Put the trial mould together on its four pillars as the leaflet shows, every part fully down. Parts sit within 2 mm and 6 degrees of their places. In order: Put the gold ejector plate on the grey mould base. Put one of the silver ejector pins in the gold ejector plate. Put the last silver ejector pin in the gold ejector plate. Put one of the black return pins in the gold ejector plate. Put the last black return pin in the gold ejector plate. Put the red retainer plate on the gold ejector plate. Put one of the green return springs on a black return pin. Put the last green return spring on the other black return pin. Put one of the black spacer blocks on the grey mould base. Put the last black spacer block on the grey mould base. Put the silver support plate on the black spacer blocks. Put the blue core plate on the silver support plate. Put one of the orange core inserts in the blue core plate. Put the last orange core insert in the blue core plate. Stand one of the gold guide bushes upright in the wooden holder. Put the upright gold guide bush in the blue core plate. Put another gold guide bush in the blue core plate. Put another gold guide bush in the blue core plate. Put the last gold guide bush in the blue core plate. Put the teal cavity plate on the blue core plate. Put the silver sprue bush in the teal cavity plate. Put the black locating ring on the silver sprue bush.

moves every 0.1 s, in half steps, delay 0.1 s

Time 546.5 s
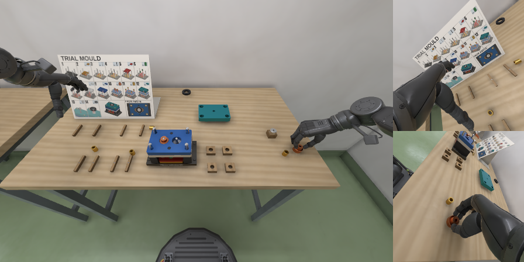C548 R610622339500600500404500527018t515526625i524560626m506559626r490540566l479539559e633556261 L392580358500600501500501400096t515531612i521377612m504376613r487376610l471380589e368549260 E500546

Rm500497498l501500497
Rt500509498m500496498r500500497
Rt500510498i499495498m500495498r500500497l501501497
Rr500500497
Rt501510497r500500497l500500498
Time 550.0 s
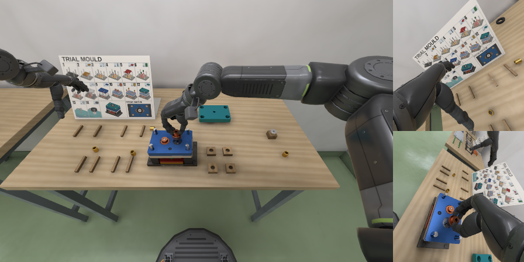C548 R484595336500600500404500526015t515529624i524559626m506559625r490543556l478541551e582538308 L393581358500600501500501400096t515531612i521377612m504376613r487376610l471380589e369549260 E500546

hold
hold
R502496498
hold
hold
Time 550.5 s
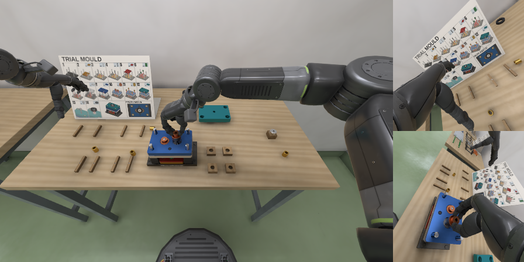C548 R483596336500600500404500526015t515529624i524559626m506559625r490543556l478541551e582538309 L392581358500600501500501400096t515531612i521377612m504376613r487376610l471380589e369549260 E500546

hold
R506496498
hold
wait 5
R502500496500500502500
R500504496498500502500
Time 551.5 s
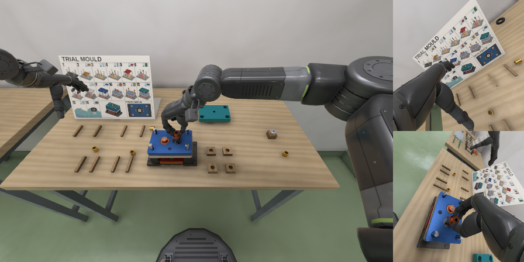C548 R484596336499600500404499527015t515529624i524559626m506559625r490543556l478541551e582538308 L392581358500600501500501400096t515531612i521377612m504376613r487376610l471380589e369549260 E500546

R500510496498500502500
R502516496
R502526496
R502530498
R502528498
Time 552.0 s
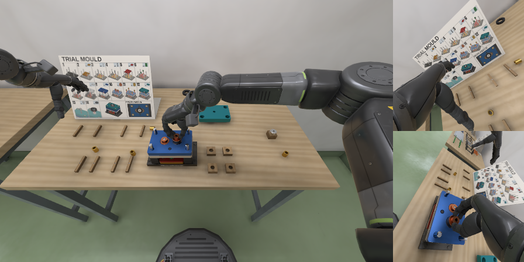C548 R483600335498600499404499526015t515529624i524559626m506559625r490543556l478541551e582541309 L392581358500600501500501400096t515531612i521377612m504376613r487376610l471380589e369549260 E500546

R502524496
R502512498
hold
hold
Rt503514496i499493497m499493497
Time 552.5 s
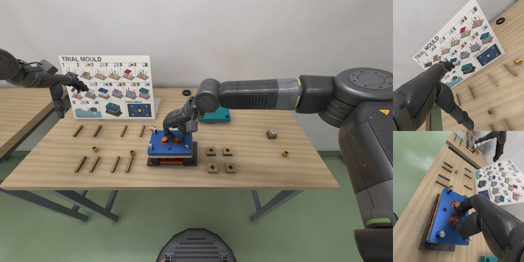C548 R483605335498600499404499526015t514529624i524559626m506559625r490543556l478541551e582543309 L392581358500600501500501400096t515531612i521377612m504376613r487376610l471380589e369549260 E500546

hold
hold
Rt501507498i499497499m500497498
Rt499500500i500500501m501500500
Rt499499500i500501500m501501500
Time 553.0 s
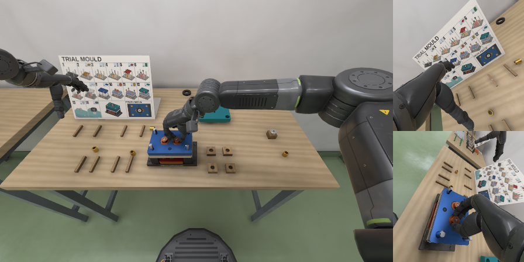C548 R483605335498600499404499526016t515528624i524560626m506560625r490543556l478541551e582543309 L392581358500600501500501400096t515531612i521377612m504376613r487376610l471380589e369549260 E500546

Rt499499500i500501500m500502500
Rt500498500i500502500m500502500
Rt500497500i500503500m500503500
Rt500492500i500511500m500510500r500498503l500500502
Rt500495500r500497504l500499503
Rt500498500r500500505l501498506
Ri499502500r500500503
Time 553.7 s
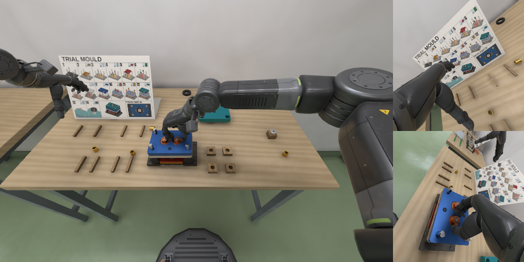C548 R483604335498600499404499526033t515521624i524570626m506569625r490541558l478541553e582543309 L392581358500600501500501400096t515531612i521377612m504376613r487376610l471380589e369549260 E500546

Rr500500502l500500503
Rr500500502l500500502
Rr500500502l500500502
Rr500500502
Rr500500502
Rl501500501
Rr500500502
Rr500499501
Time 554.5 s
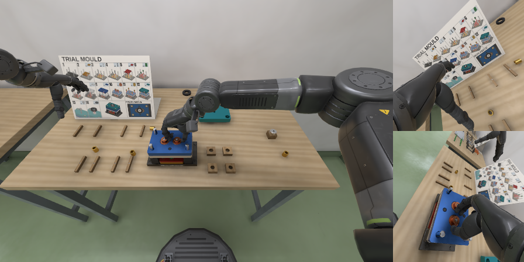C548 R483605335498600499404499526035t515522624i523572626m506571626r490541565l479539559e582543309 L392581358500600501500501400096t515531612i521377612m504376613r487376610l471380589e369549260 E500546

R502492498r500499501
R502482498
R502466498
R502452498e500472496
R502444498e502466494
R502444498
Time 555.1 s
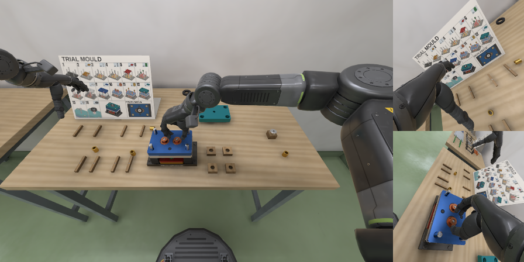C548 R483599335498600499404499526035t515522624i523572626m506571626r490540566l479539560e582541309 L392581358500600501500501400096t515531612i521377612m504376613r487376610l471380589e369549260 E500546

R502460498
R502476498
R504488498
hold
R502498498
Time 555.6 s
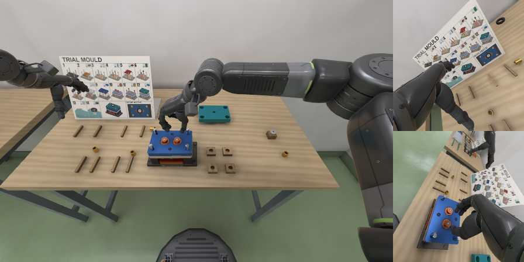C548 R483591335498600499404499527035t515522624i523572626m506571626r490540566l479539560e583537308 L392581358500600501500501400096t515531612i521377612m504376613r487376610l471380589e369549260 E500546

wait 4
Rt500497501i500505501m500496498
Rt500487502i498516502m499483486
Rt500475500i495525500m499473468
Rt500472498i493525498m500479458
Rt501479497i494518496m501492469
